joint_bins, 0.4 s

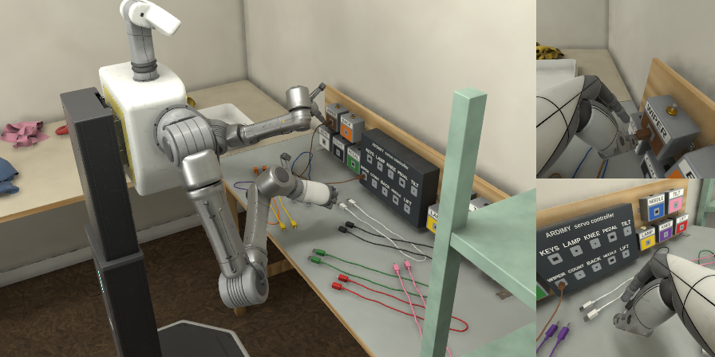R joints 4 27 -47 128 -26 -79 118, 520 -135 918, 51 49 -71, 68 -73 0, 12, tips 15 31 134, 17 70 136, 7 47 80, -11 44 71. L joints 35 15 -32 95 -22 -109 129, 712 222 998, 64 -1 -77, -1 -100 0, 12, tips 15 -31 134, 17 -71 136, 7 -47 72, -11 -44 65. Torso joints 790. Base. Camera -284 -1442 1916, 36 78 -52, 89 -45 -4

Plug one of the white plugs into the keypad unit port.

150 159 134 110 185 186 107 30 128 128 128 128 128 128 128 128 128 128 128 128 76 157 125 203 112 151 129 30 128 127 128 128 129 128 128 128 131 128 128 130 129 128 128 128
